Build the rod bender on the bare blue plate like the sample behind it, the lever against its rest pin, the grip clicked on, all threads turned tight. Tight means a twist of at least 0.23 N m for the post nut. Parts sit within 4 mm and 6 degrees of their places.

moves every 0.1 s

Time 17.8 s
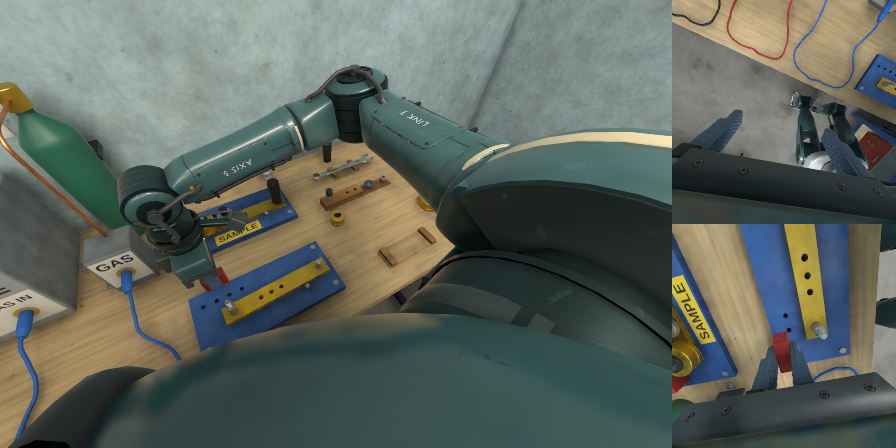C550 R443610308500600500551500414017e506544342 L400549221500600500575500566110e404505147 E459550

R486513484
R494507494
R499502499
hold
hold
R500500500
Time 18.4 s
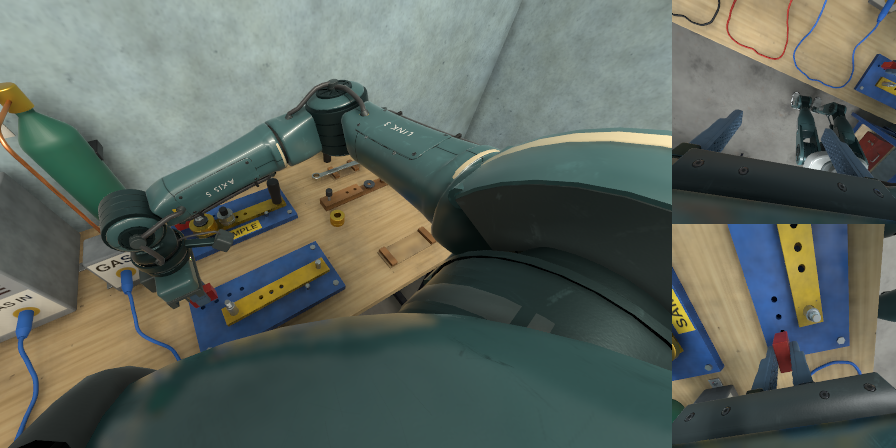C550 R437615302500600500551500414017e502547339 L400549221500600501575500566110e404505147 E459550

R500502499500499500500
R500504499
R500505500
R500505500
R500504500
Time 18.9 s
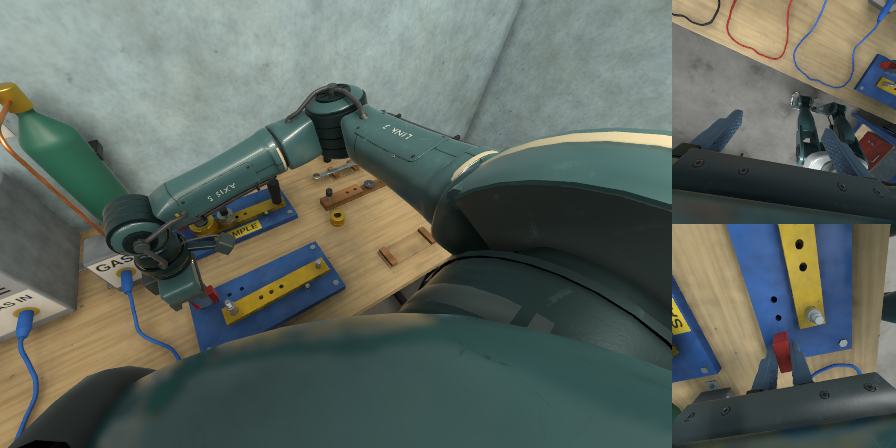C550 R437617302500600500552500415017e502548339 L400549221500600501575500566110e404505147 E459550

R500504500
R500504500
R500504500
R500504500
R500504500
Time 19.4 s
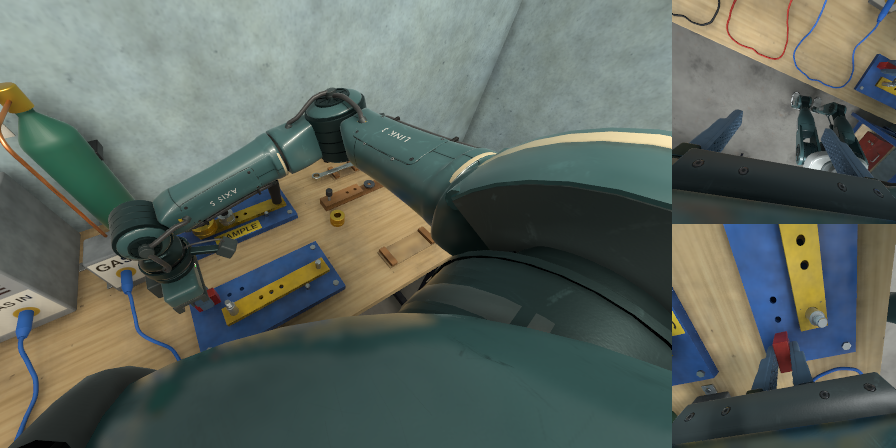C550 R437620302500600500552500415017e501550339 L400549221500600501575500566110e404505147 E459550

hold
hold
R500499500
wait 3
R500500500500500500512
hold
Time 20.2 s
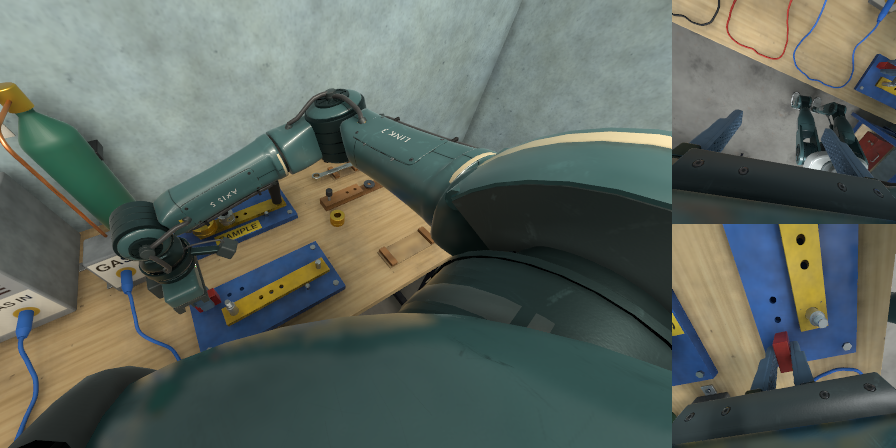C550 R437620302500600500552500415024e501550339 L400549221500600501575500566110e404505147 E459550

hold
hold
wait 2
R500490500
R502478501500500500540
R511469506500500500540
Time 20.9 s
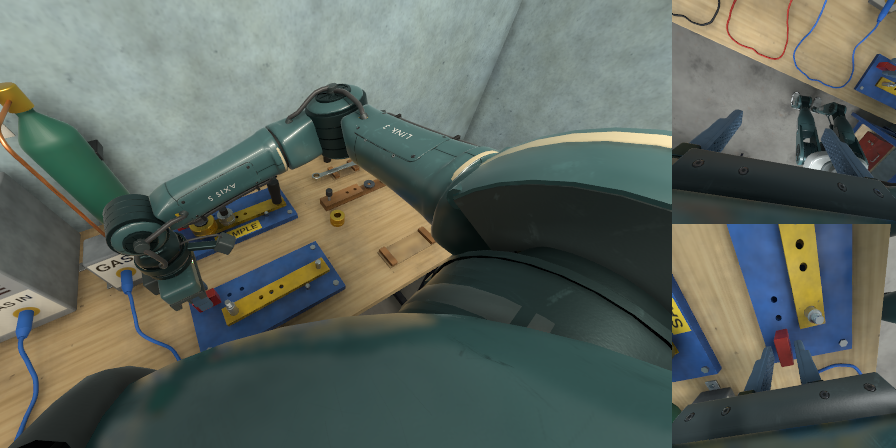C550 R437617302500600500552500415029e502547339 L400549221500600500575500566110e404505147 E459550

R521467512500500500540
R533476519500500500540
R541489524499500499540
R545498526499500499540
R545502526
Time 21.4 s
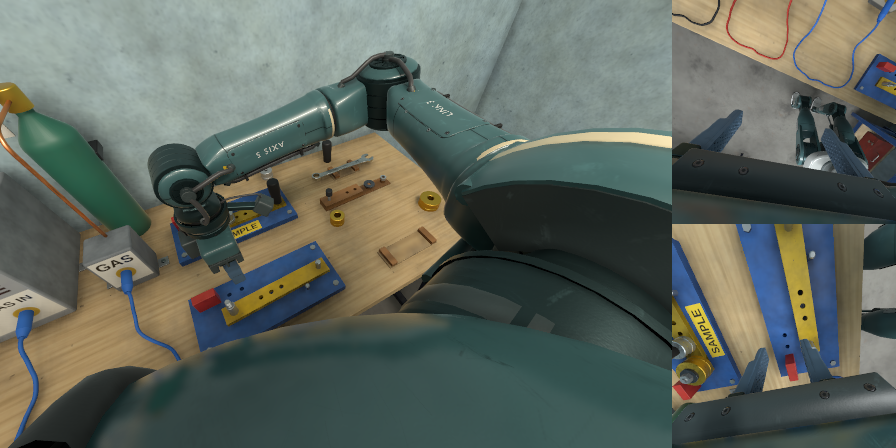C550 R456605313500600500552500415050e522541348 L400549221500600501575500566110e404506147 E459550

R546504526
R546504526
R546504526
R546504526
R546504526e554494492
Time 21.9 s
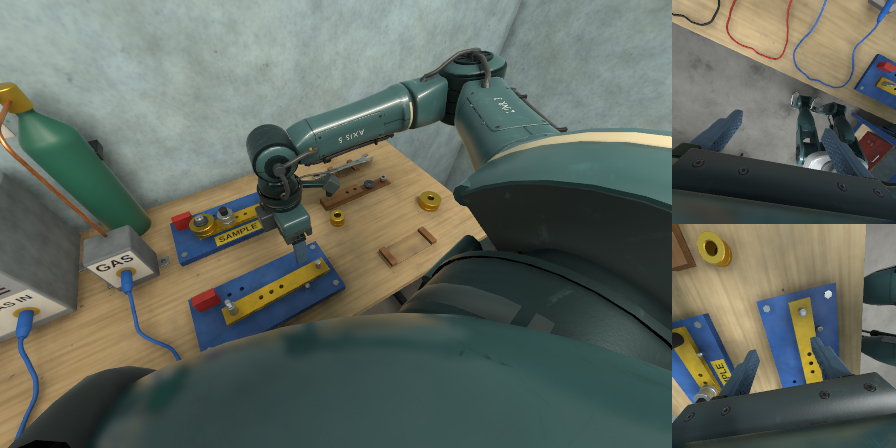C550 R480607327500600500552500415072e552541349 L400549221500600501575500566110e404506147 E459550

R545504526
R545504526
R545504526
R546504526
R546503526
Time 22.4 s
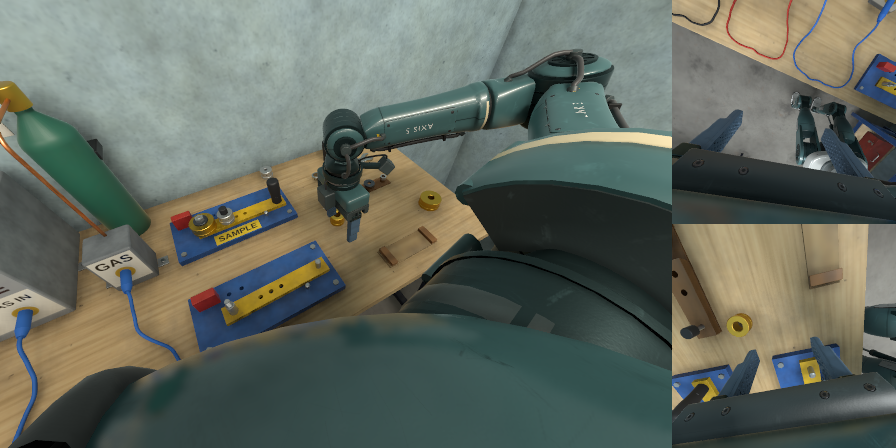C550 R505609341500600500552500415072e579539340 L400549221500600501575500566110e404505147 E459550

R545503526
R545504526
R545504527
R546504526
R546504526500501499500
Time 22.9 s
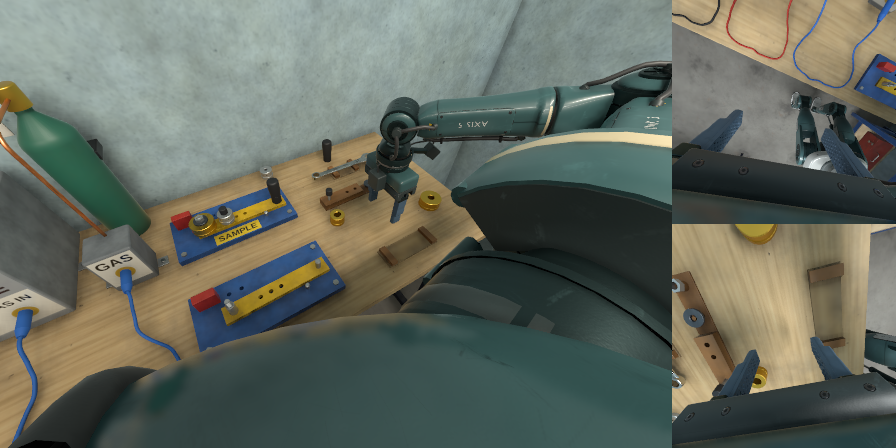C550 R530611356500600500552500415072e597538326 L400549221500600501575500566110e404505147 E459550

R545504526
R545503526
R545504526
R544504525
R541505523
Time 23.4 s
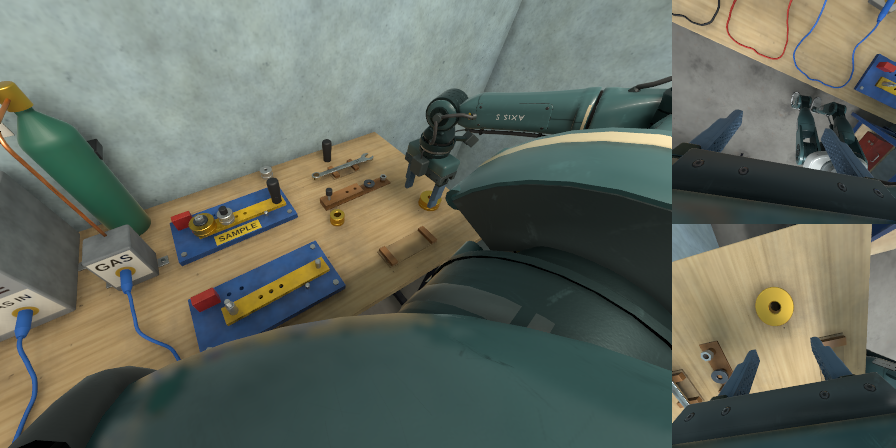C550 R554613370500600499551499414072e603536318 L400549221500600501575500566110e404505147 E459550

R532506518
R521506512
R511503506
hold
R500500500
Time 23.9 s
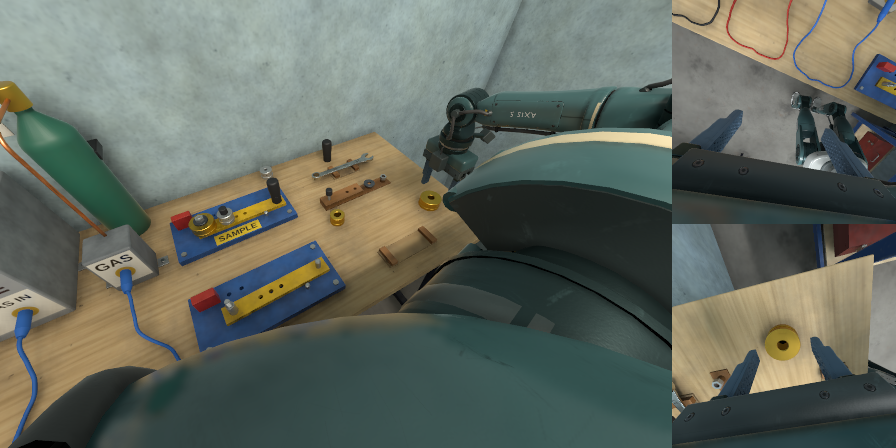C550 R564615376500600499551499414072e604536317 L400549221500600501575500566110e404505147 E459550

hold
R499502500
R498508500
R497515500
R497520500
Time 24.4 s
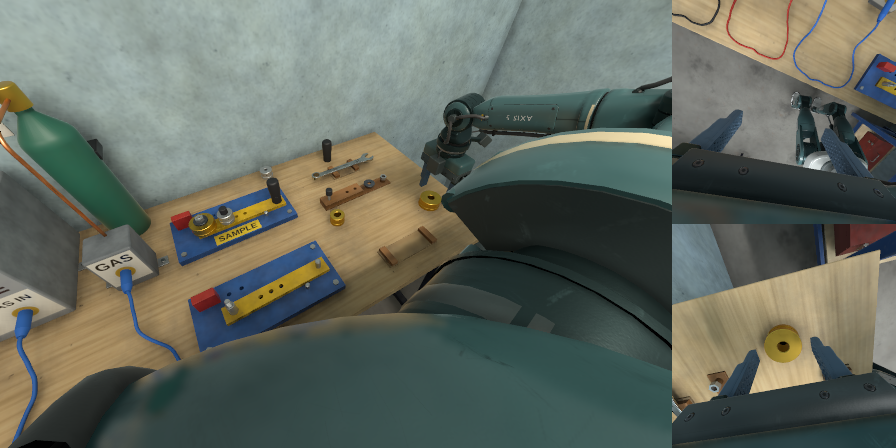C550 R563619376500600499551499414072e603536318 L400549221500600501575500566110e404505147 E459550

R498522500
R499519500
R500513500501500500500
R500506500
hold
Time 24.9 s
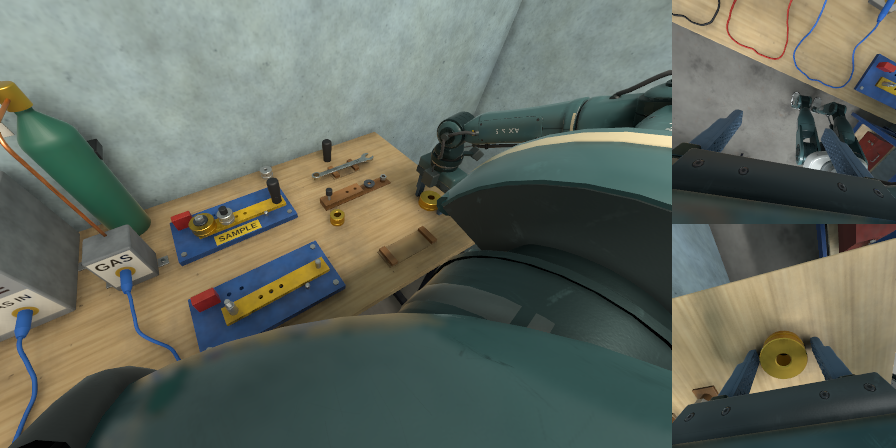C550 R563627376500600500551500414072e601537321 L400549221500600501575500566110e404505147 E459550

hold
R500500500500500500460
R500500500500500500460
R500500500500500500460
R500500500500500500460
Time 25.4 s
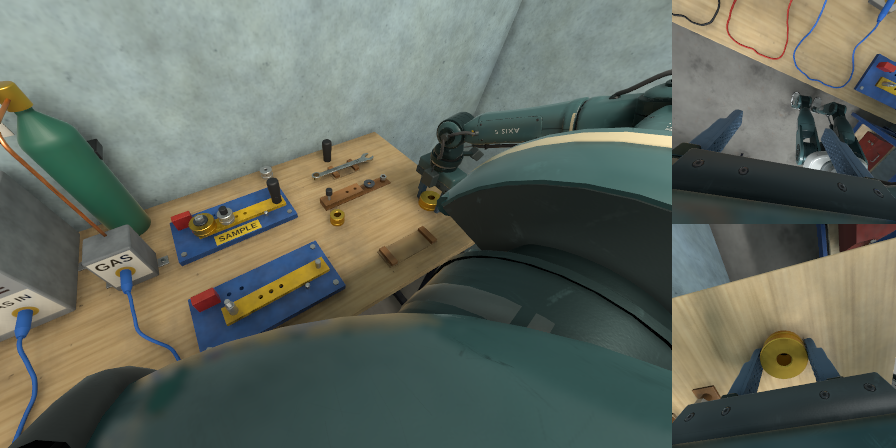C550 R563627376500600500551500414056e601537321 L400549221500600501575500566110e404505147 E459550

R500500500500500500490
R500500500500500500490
R500500500500500500490
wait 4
R498488499
R493476495500501500500
R480470487500502500500
R468471478500502500500
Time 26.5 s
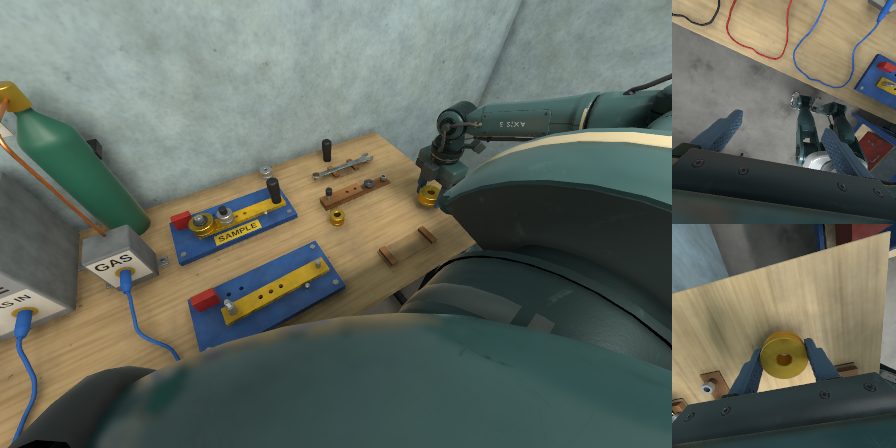C550 R559619373501600500550500413056e603536318 L400549221500600500575500566110e404505147 E459550

R459479473500503500500
R456488470500503501500
R454493469499503501500
R454494469499503500500
R453495468500503500500
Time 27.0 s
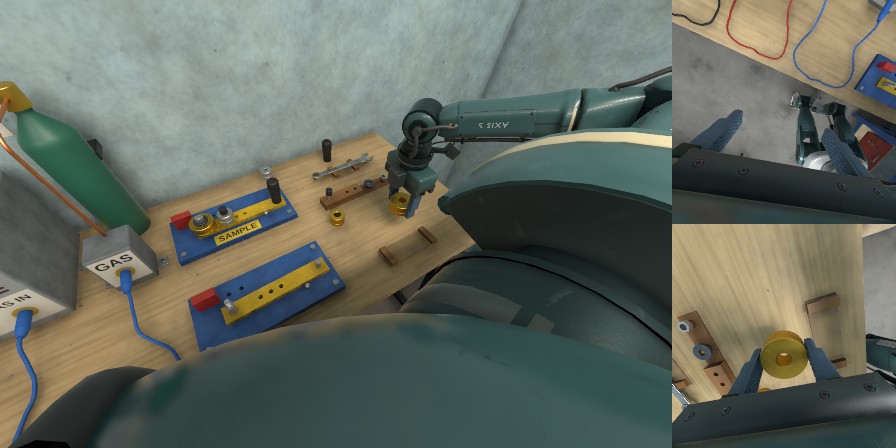C550 R536613357501600500545499411056e599537323 L400549221500600500575500566110e404505147 E459550

R453496468500503500500
R454495468500503500500
R454495468500503501500
R454495468500503501500e465506527
R455495468499503500500e458504528
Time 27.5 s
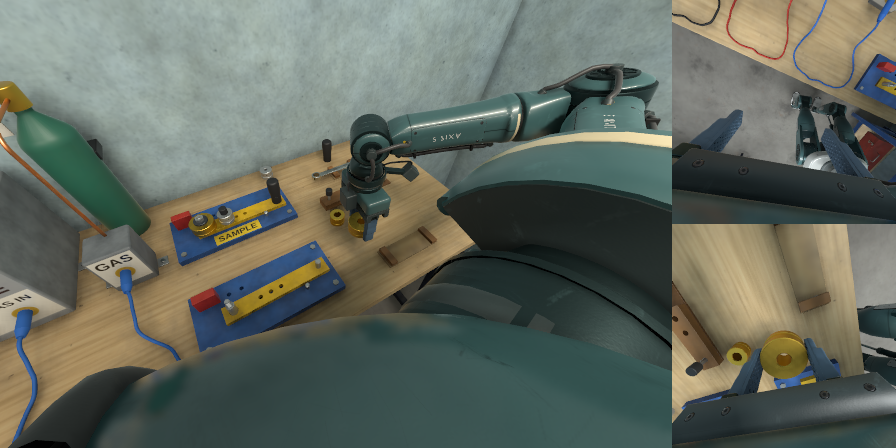C550 R511611339501600500540500408056e584541336 L400549221500600500575500566110e404505147 E459550

R454495469500503500500
R454495469500503500500
R454495468500503501500
R455495468500504501500
R455495469500504500500
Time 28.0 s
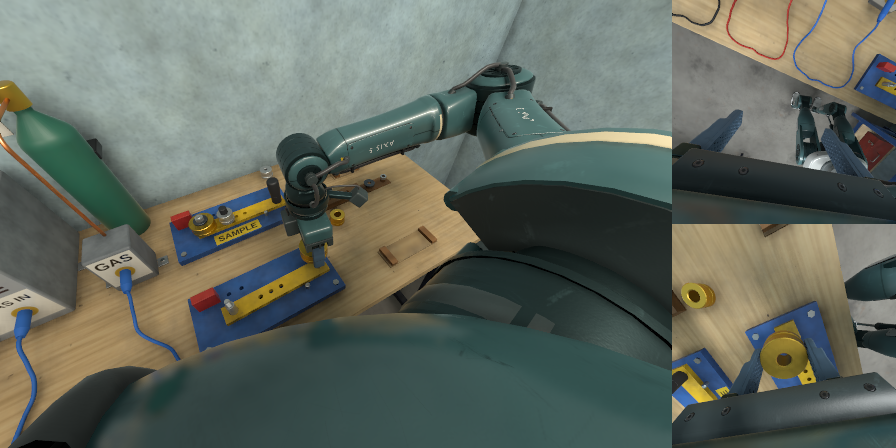C550 R489609323501600500536500407056e556545348 L400548221500600500575500566110e404505147 E459550

R454495468499503500500
R454495468499503501500e439504500
R455495468500503500500e440501496
R456495469500503500500
R458496471500502501500
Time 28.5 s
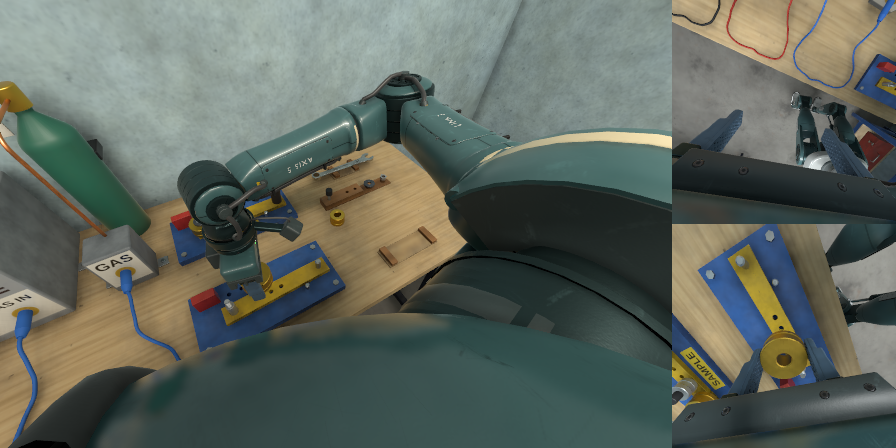C550 R464607306501600500530499405056e523548347 L400549221500600500575500566110e404505147 E459550

R467499478500502501500
R478501484
R489501492
hold
hold
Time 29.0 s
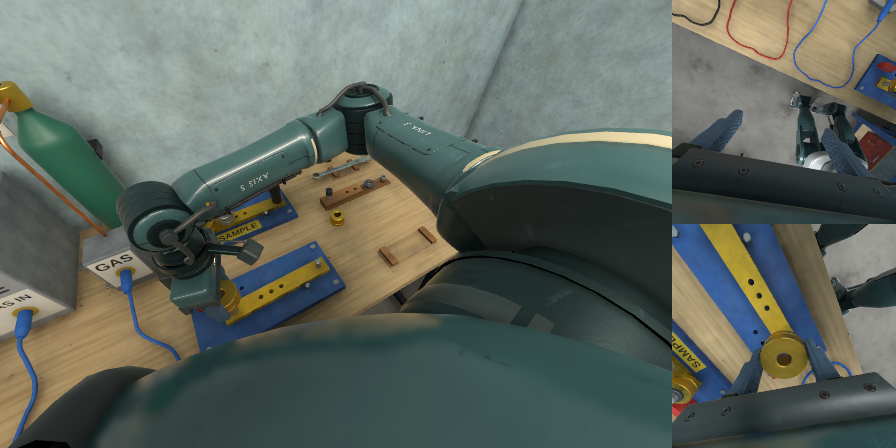C550 R451608297501600500527499404056e511550343 L400549221500600500575500566110e404505147 E459550

hold
hold
R500501501
R501503501
R501504501
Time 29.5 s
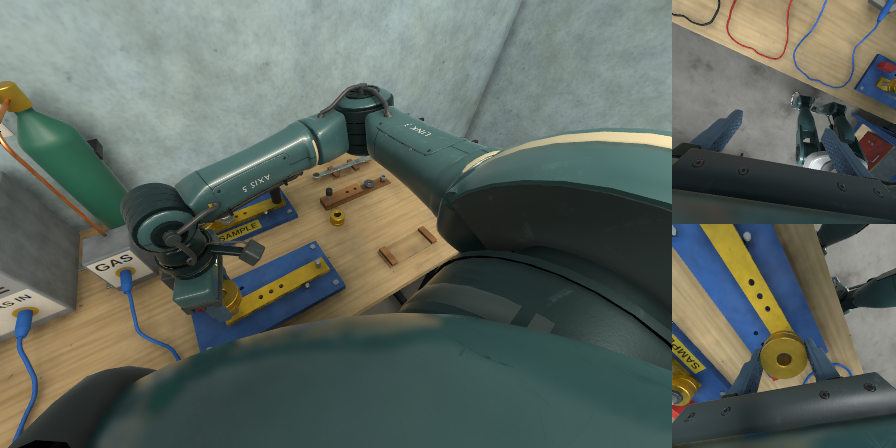C550 R451609298501600499527499404056e511550343 L400549221500600501575500566110e404505147 E459550

R500504500
R500504500
R500504500
R500504500
R500504500
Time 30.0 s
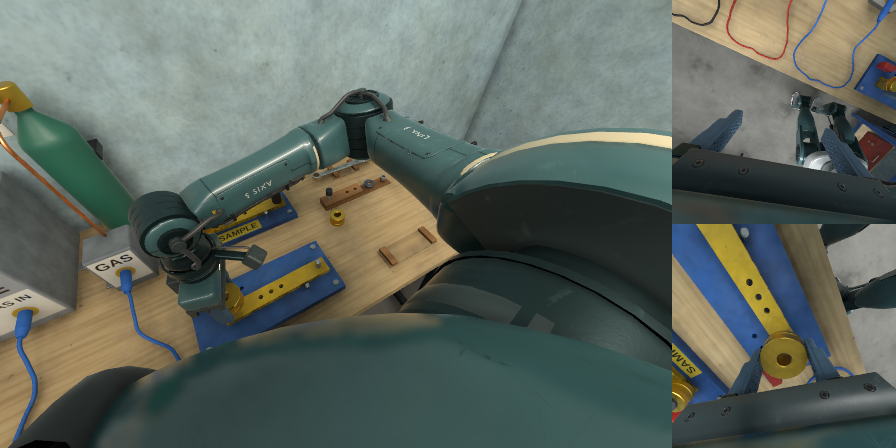C550 R451612298501600499527499404056e511552343 L400549221500600501575500566110e404505147 E459550

R500504500
R500504500
R500504500
R500504500
R501504500
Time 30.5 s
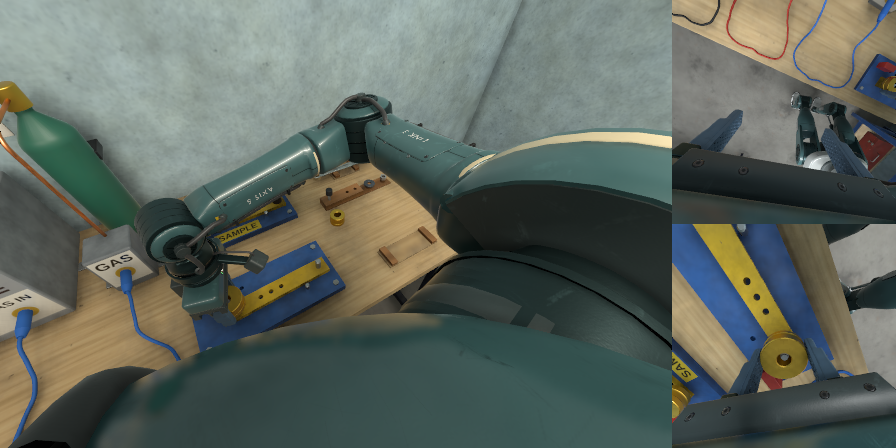C550 R451615298501600499527499404056e511553343 L400549221500600501575500566110e404505147 E459550

R501504500
R500504500
R500504500
R500504500
R500504500
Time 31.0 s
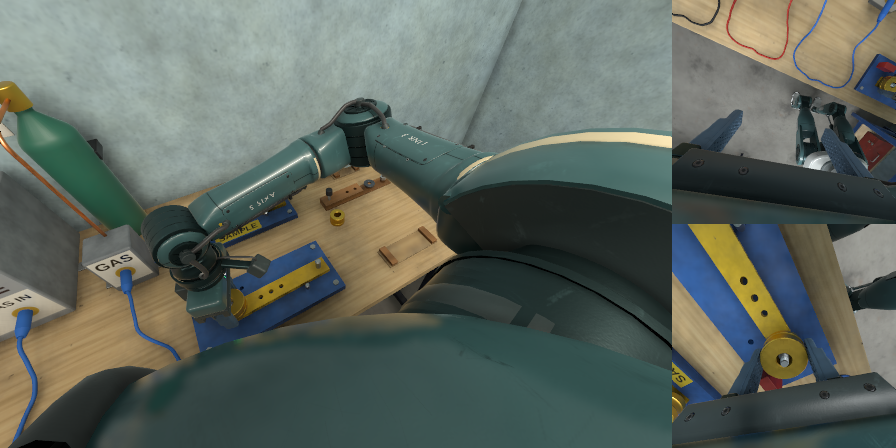C550 R451618298501600499527499404056e512555343 L400549221500600500575500566110e404505147 E459550

R500505500
R500505500
R500504500
R500503500
R501502500
hold
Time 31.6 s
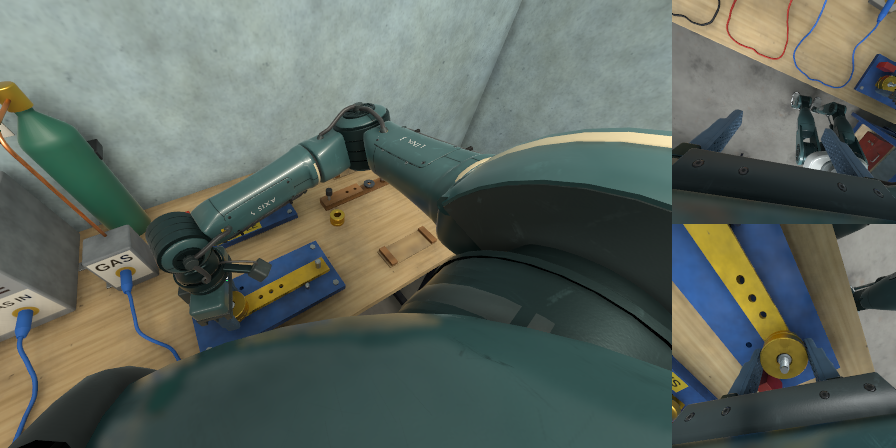C550 R451620298501600500527500404056e511556342 L400549221500600501575500566110e404505147 E459550

hold
R500499500500500500500
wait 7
R500500500500500500511
hold
hold
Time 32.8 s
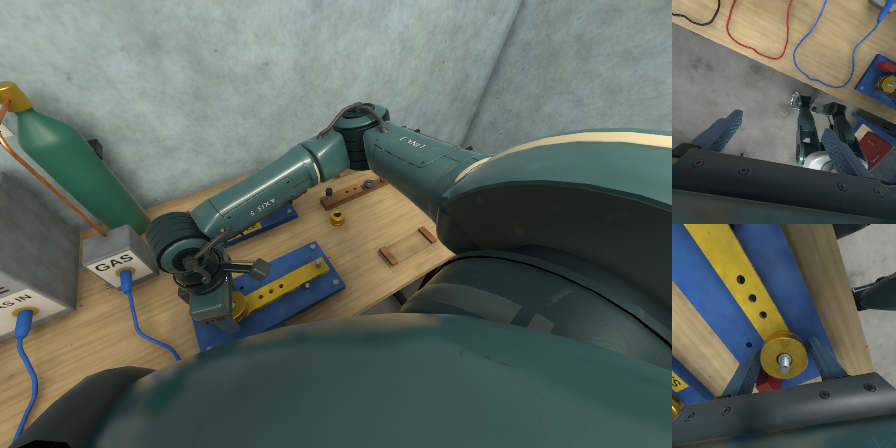C550 R451620298501600500527500404066e511556342 L400549221500600501575500566110e404505147 E459550

hold
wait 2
R500489500
R500475500500500500481
R502461502
R504452505
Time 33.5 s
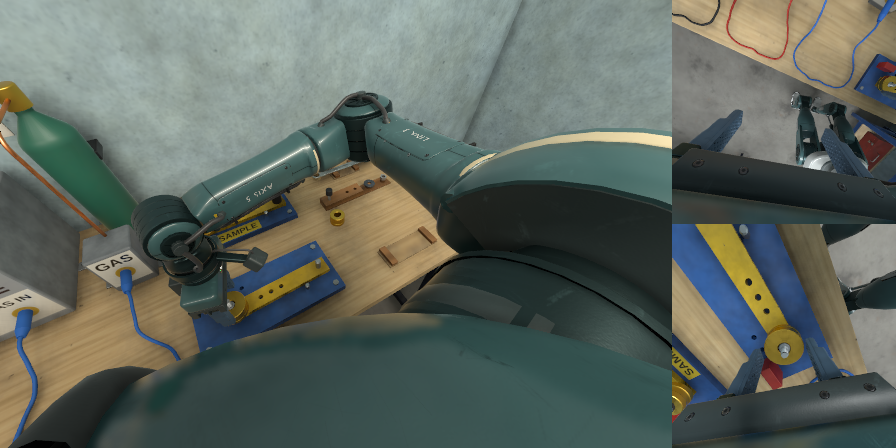C550 R452610298501600500528500404055e512551343 L400549221500600501575500566110e404505147 E459550

R510450513
R516456521
R524472532
R531489540
R534503543500500500500
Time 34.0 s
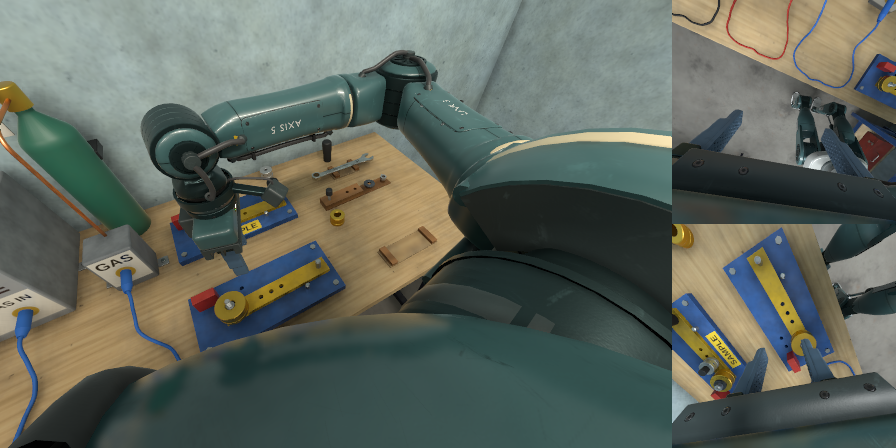C550 R462592312501600500527500404048e527542349 L400549221500600501575500566110e404505147 E459550

R534511543
R534514544
R534514544
R533513543
R534513543
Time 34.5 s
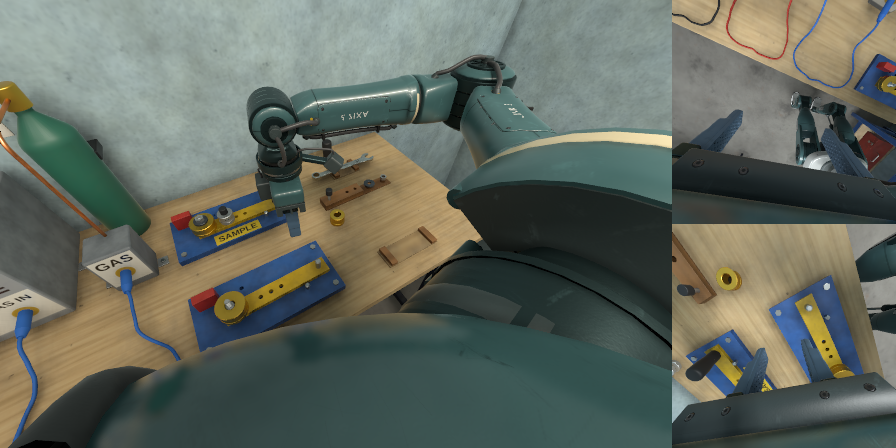C550 R480599335500600500528500404048e554544349 L400549221500600501575500566110e404505147 E459550

R534513543
R534513543
R534513544e529495490
R534513543
R533513543
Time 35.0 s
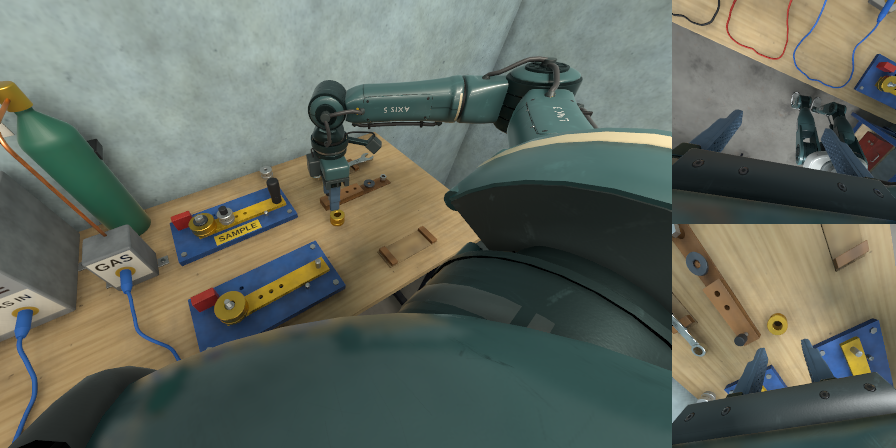C550 R497605357500600500527500404048e572542343 L400549221500600501575500566110e404505147 E459550

R533513543
R534513543
R534513543
R533513541
R531513539
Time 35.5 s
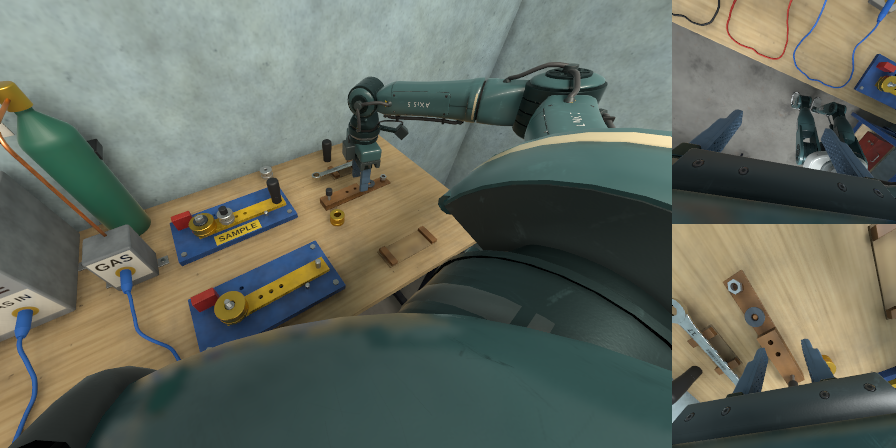C550 R515612380500600499527499404048e577543340 L400549221500600501575500566110e404505147 E459550

R524512530
R516510521
R507505511
R502502503
hold
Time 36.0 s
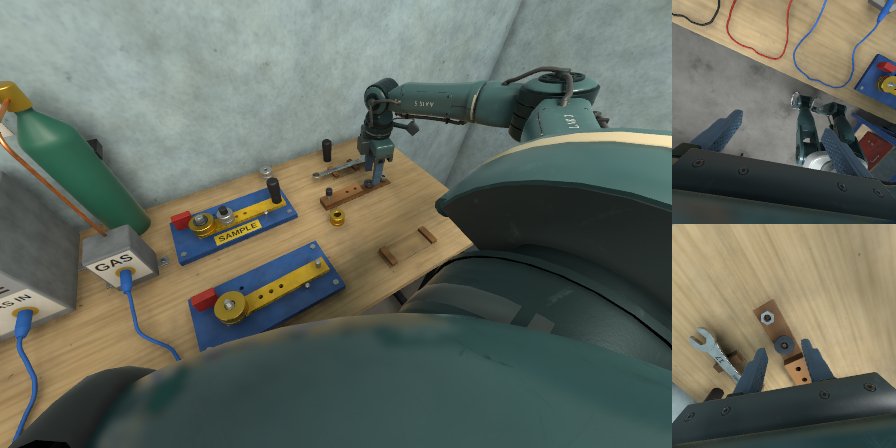C550 R524617392500600500527500404048e576545341 L400549221500600501575500566110e404505147 E459550

hold
R498505499
R497510499
R497512499
R498512500
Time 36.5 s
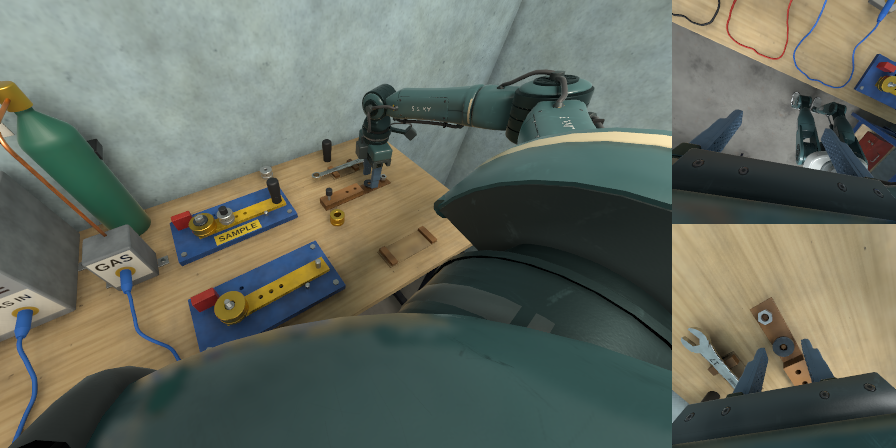C550 R523621392500600500527500404048e576546341 L400549221500600500575500566110e404505147 E459550

R499511500
R500509500
hold
hold
R500500500500500500460
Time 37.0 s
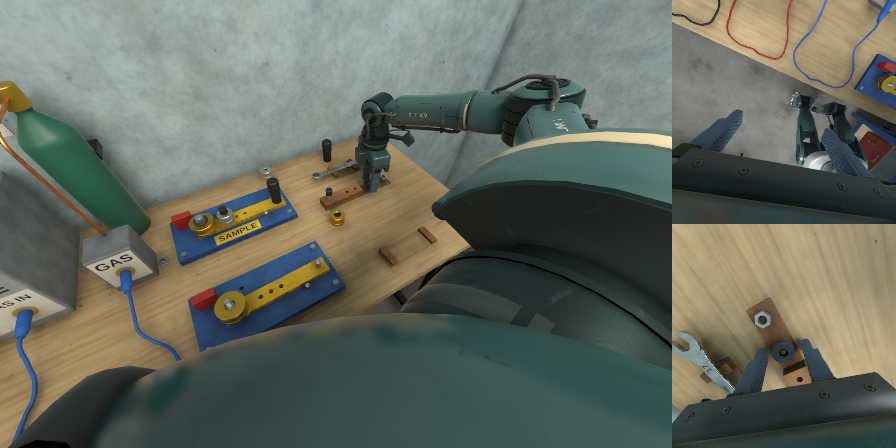C550 R523624392500600500527500404048e575547341 L400549221500600501575500566110e404505147 E459550

R500500500500500500460
R500500500500500500460
R500500500500500500467
hold
hold
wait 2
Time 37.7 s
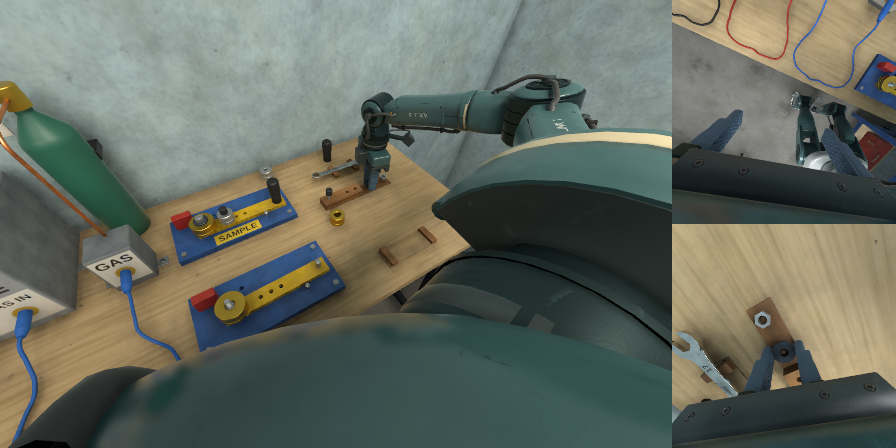C550 R523624392500600500527500404030e575547341 L400549221500600501575500566110e404505147 E459550

R499490499
R497480497
R490472488
R482471477
R474478467e505491498
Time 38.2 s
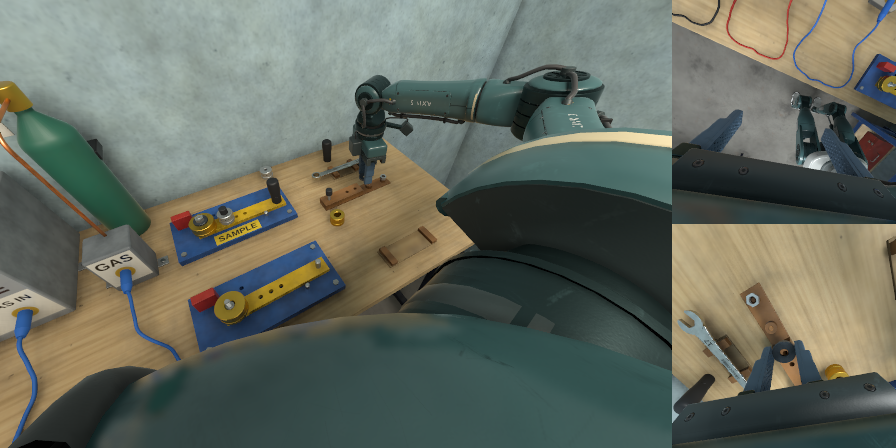C550 R517612385500600500527500404030e577544340 L400549221500600500575500566110e404505147 E459550

R470488460e499494501
R468494458
R467497457
R466498457
R466498457500500501500
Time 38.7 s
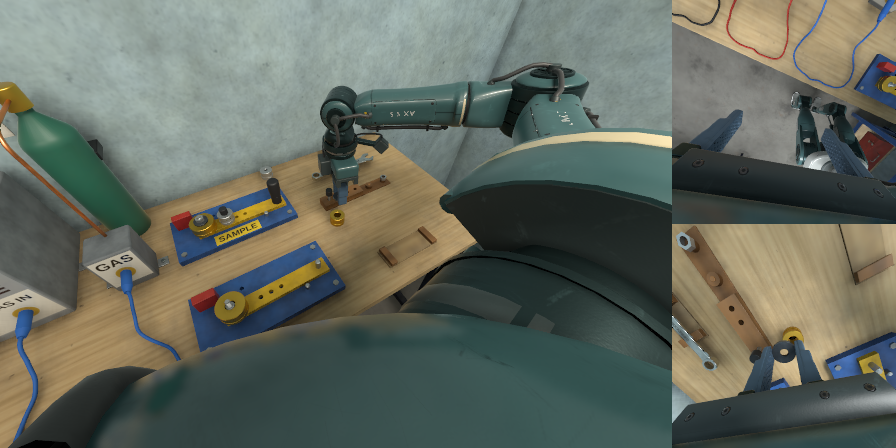C550 R500610361500600500527500404030e573544342 L400549221500600500575500566110e404505147 E459550

R467498457
R467498457
R466498457e471504510
R466498457e466502510
R467498457
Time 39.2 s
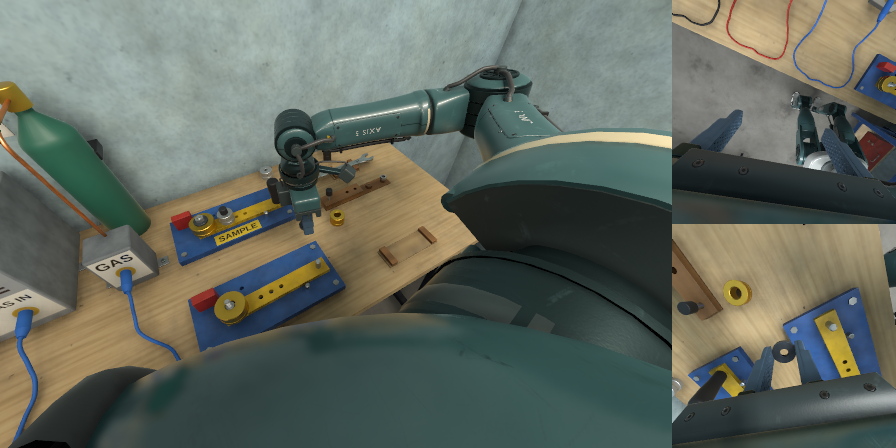C550 R484609340500600501527501404030e559546347 L400549221500600500575500566110e404505147 E459550

R467498456499500500500
R467498457
R467498457
R467498457
R467498457
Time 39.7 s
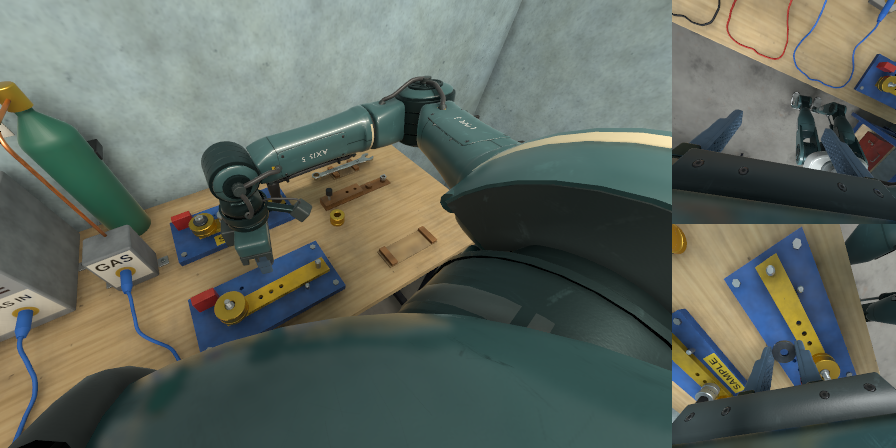C550 R464607314500600500527500404030e534550349 L400549221500600500575500566110e404505147 E459550

R468499459e452504492
R470500462e454502489
R477501469
R484503479
R492503490
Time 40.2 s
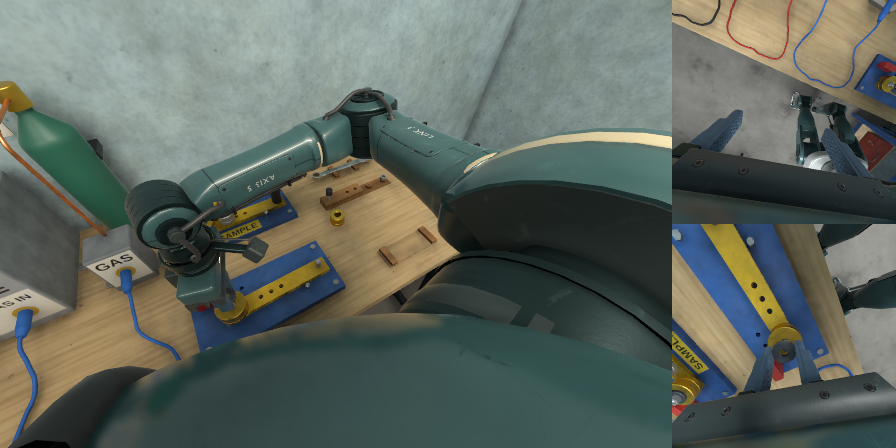C550 R452608298500600500527500404030e513552344 L400549221500600500575500566110e404505147 E459550

hold
R500500500
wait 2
R500502500
R500504500
R500505500
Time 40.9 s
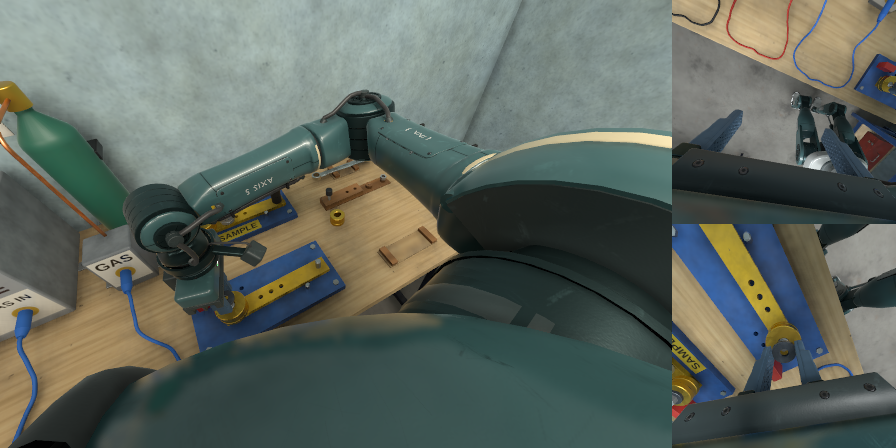C550 R452609298500600500527500404030e512553343 L400549221500600501575500566110e404505147 E459550

R500505500
R500505500
R500505500
R500505500
R500505500
